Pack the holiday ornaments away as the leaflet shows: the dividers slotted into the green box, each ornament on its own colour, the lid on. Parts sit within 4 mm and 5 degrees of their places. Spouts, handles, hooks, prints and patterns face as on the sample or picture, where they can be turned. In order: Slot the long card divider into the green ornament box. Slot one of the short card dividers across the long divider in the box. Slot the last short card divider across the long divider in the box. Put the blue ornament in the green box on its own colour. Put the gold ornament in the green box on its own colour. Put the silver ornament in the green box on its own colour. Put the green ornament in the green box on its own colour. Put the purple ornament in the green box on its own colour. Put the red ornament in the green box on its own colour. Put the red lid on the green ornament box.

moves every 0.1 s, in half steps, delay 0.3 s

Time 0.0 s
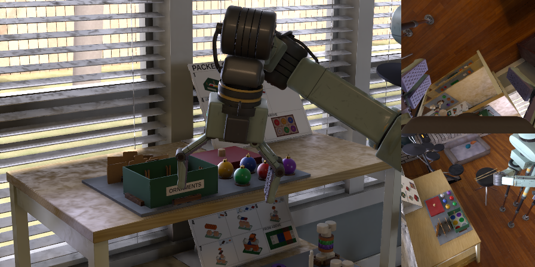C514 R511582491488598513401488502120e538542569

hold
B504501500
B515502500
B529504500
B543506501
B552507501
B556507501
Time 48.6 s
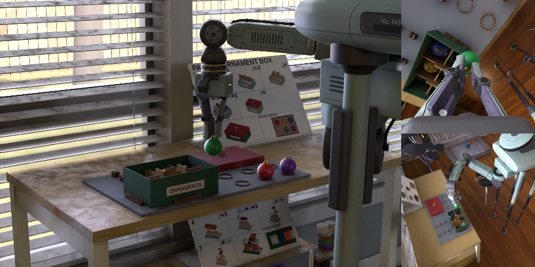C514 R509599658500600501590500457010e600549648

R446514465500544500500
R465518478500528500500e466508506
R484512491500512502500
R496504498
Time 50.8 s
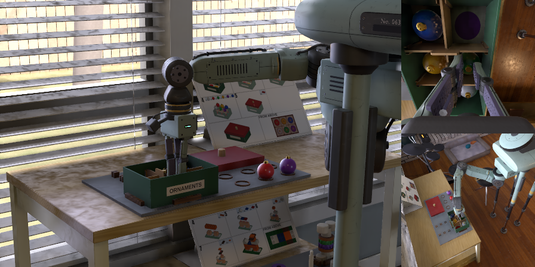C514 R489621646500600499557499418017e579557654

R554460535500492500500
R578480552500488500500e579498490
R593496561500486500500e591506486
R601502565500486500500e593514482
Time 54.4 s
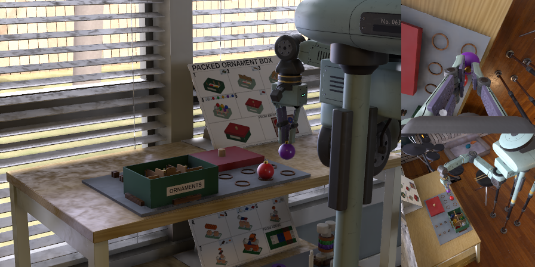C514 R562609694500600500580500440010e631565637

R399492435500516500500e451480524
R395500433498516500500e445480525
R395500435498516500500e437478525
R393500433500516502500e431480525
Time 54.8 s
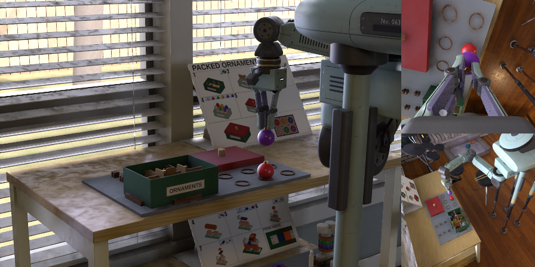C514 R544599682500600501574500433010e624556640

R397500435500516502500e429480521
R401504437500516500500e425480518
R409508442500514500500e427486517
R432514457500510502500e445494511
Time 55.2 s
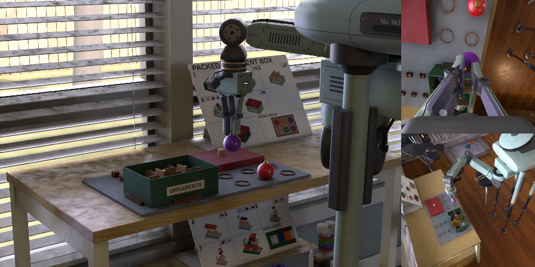C514 R521599667500600500565500424010e610551645

R459518474500506502500e468500506
R483512489
hold
hold
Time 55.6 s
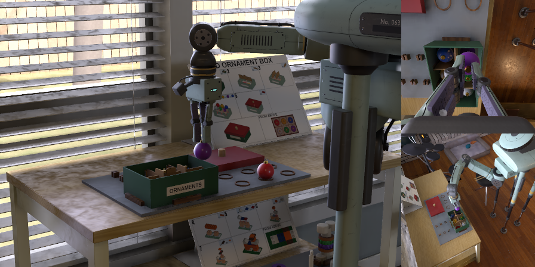C514 R504601656501600501558500418010e594548648

hold
hold
R500524502498502500500
R500550502
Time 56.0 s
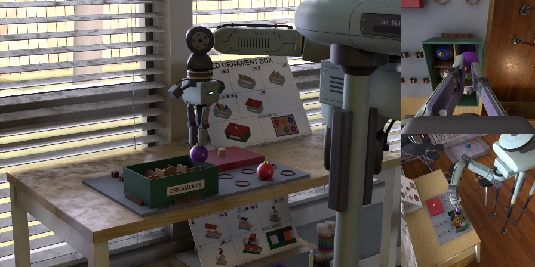C514 R502602655500600500557500418010e592548649

R500568500500502500500
R500568498e506522508
R500554498500502500500
R500538500
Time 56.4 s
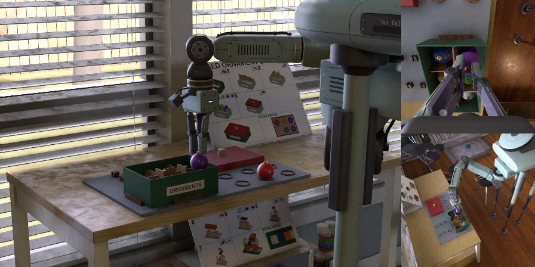C514 R502610655500600500556499417010e592551650

R500520502
R500508500500500502507
hold
hold
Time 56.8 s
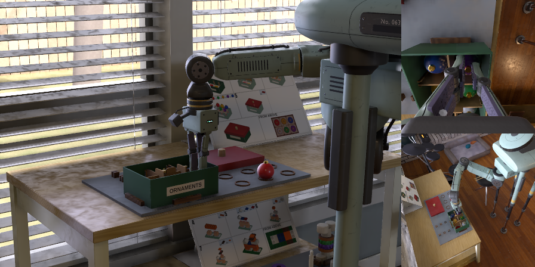C514 R502620655501600500555499417010e592555652

hold
hold
hold
R500472500
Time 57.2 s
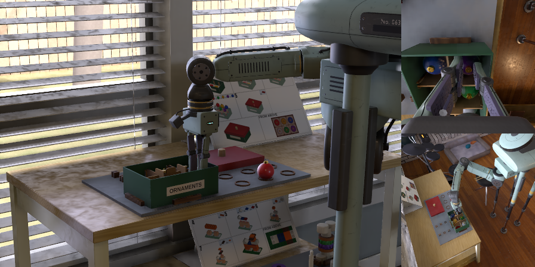C514 R502621655500600500555500417017e593556652

R506448504500498500505
R531448520500494500500
R562462539500486500500e553490483
R587482554500480500500e575502480
R601498561500476498500e581516478
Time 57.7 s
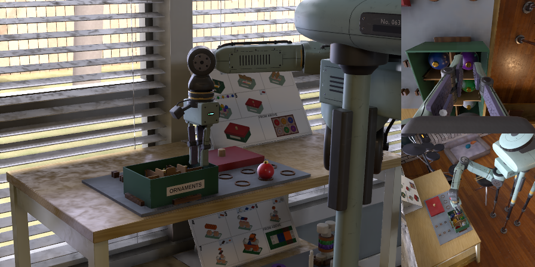C514 R504614656500600500557500418018e593554651

R603506563500476498500e579522476
R603508565500476500500e575526474
R599512561502476500500e565528475
R591518554502480498500e553524477
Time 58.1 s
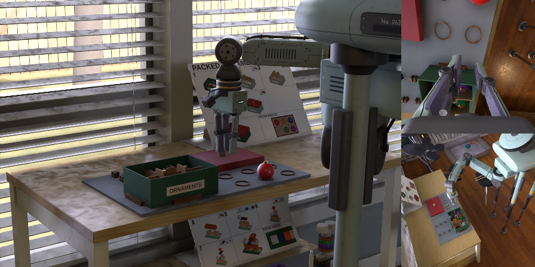C514 R523610668500600500569500427022e609555647

R564524539500486498500e535518484
R535528522500492498500
R514520511
R504508502500498500500
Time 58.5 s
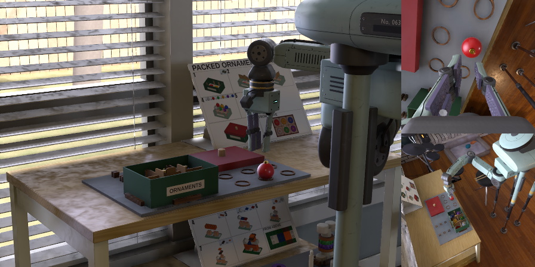C514 R544614681500600500579500439022e624560641

hold
hold
R498504500500492500500
R498512500500482500500
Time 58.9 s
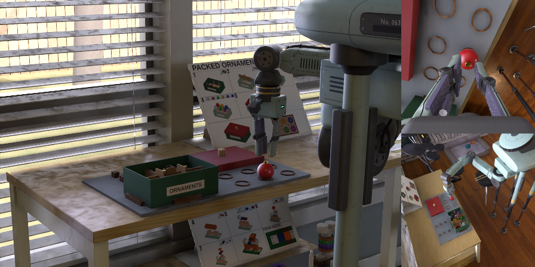C514 R547617683500600500581500442022e626563640

R498522500500482500500
R500524500500488500486
R500516500
R500508500
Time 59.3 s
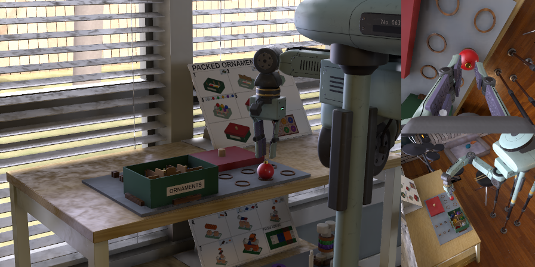C514 R547619683500600500586500449022e627564641

hold
hold
R500474500
R498444500e494468496
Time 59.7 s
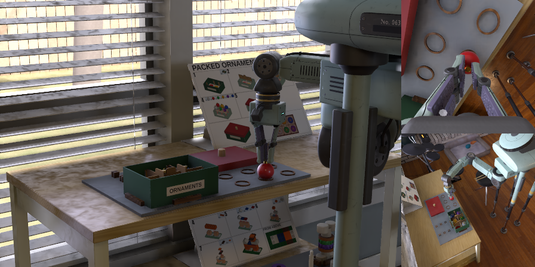C514 R547622683500600500588500452010e627567641

R488418495500494500500e482454499
R471410489500488500500e472454505
R439424477500478498500e453466518
R412446466500466498500e433474529
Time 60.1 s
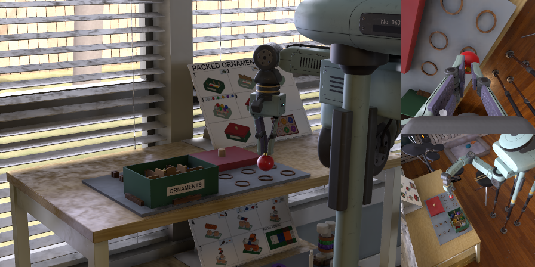C514 R547614683500600500588500452010e626564641

R392474457500458500500e422482532
R384490454500454500500e414492534
R384500454500454500500e408500534
R384502454500456500500e404504529
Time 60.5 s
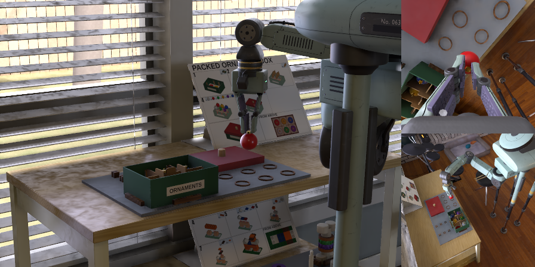C514 R532599677500600500596500471010e616556644

R382502452500454502500e399502523
R382502452500454502500e395502517
R382500454500454502500e391504511
R384500454500454502500e390506503
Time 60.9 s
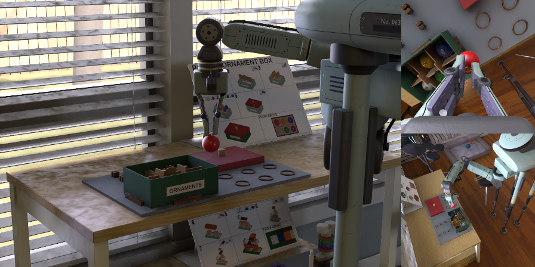C514 R506599667501600500600499506010e596555651

R388502455500456502500e392506495
R398506459502460500500e400508489
R423514470502470502500e426510490
R453520482500482502500
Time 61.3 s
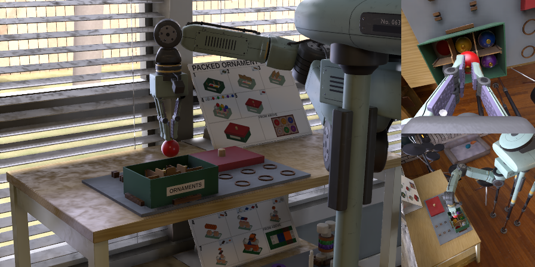C514 R480599656500600500592500540010e572555653

R480512495500492502500
R494504500
hold
hold
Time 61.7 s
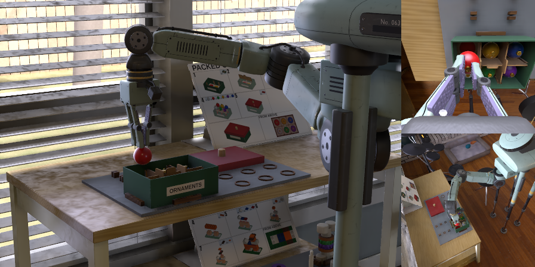C514 R466602650500600500582500557010e555557651

R502524502500502500500
R504550502500504500500
R502568500e508528510
R500570500e506528508
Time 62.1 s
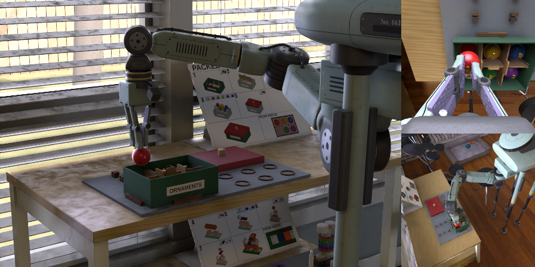C514 R465602650500600500582500557010e554558651

R500556500
R502540500
R502518500
R500508500500500500507
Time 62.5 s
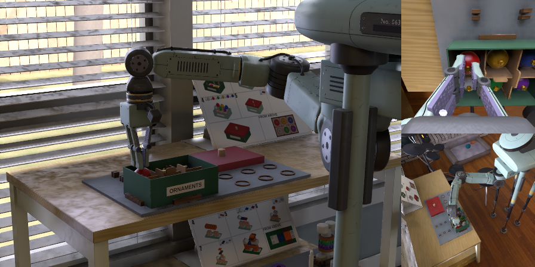C514 R466617650500600500583500556010e556564653

hold
hold
hold
hold
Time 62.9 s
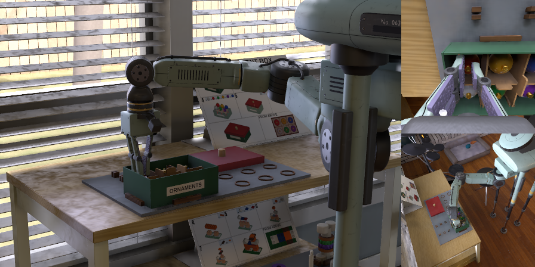C514 R466621650500600500583500556013e556567653

hold
R500474500
R504452504500500500523
R521448525504500502500e524472499
R539458554510500506500e550474504
R556476577512500509500e574484508
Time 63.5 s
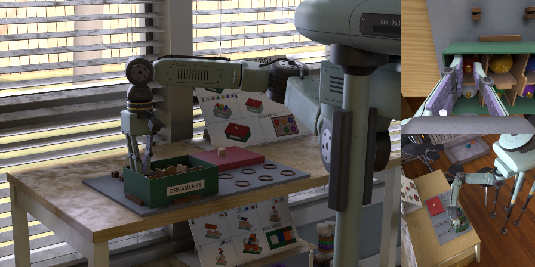C514 R466619650500600500583500556017e556566653

R566494589514498509500
R571500596516500509500
R571502596515500511500e588506502
R571500596515500511500e584506498
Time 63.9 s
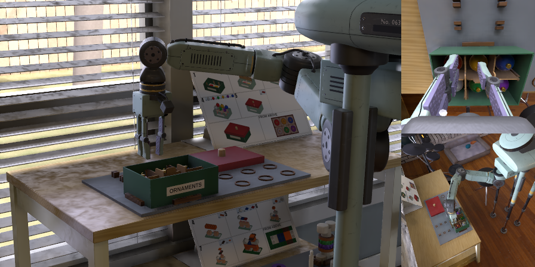C514 R474610661496600506583500556036e566561654

R573500596517500511500e578512496
R570500593517500511500e574514492
R571500596517500511500e571516489
R573500598515500511500e567516487
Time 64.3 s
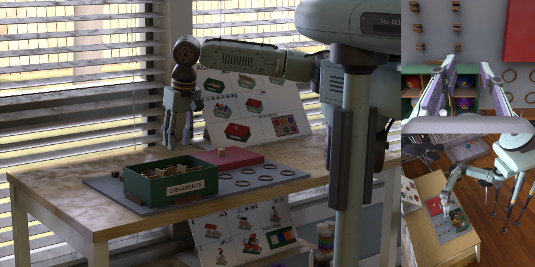C514 R489610683488598518583500556040e585563655

R571504596515500511500
R568514589516500509500
R558526577514500509500
R538534550510500504500e528528493
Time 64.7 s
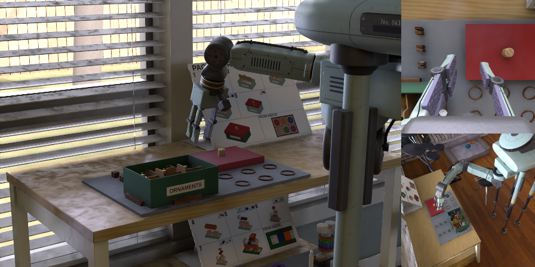C514 R505610704479593529583501556040e601566653

R519536525506500502500e518518495
R504522506
R502510502
hold
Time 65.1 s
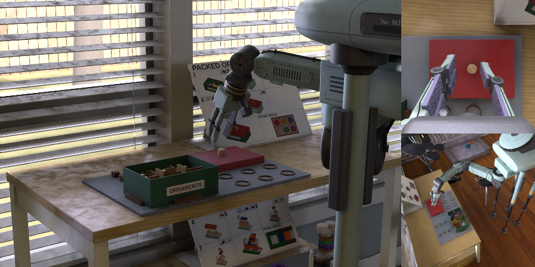C514 R517615720474589538582500557040e610573651

hold
R500516498
R500530498
R500534500
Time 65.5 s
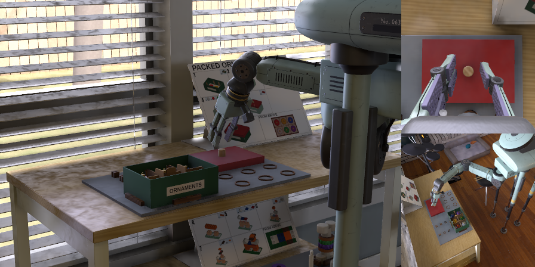C514 R518618721473588539582500557040e611575651

R500528500500500500460
R500518500
R500508500
hold
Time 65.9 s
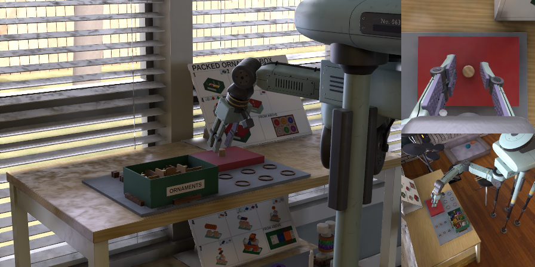C514 R518622721473588539582500557040e611578651

hold
hold
R500476500
R498450498e496472500
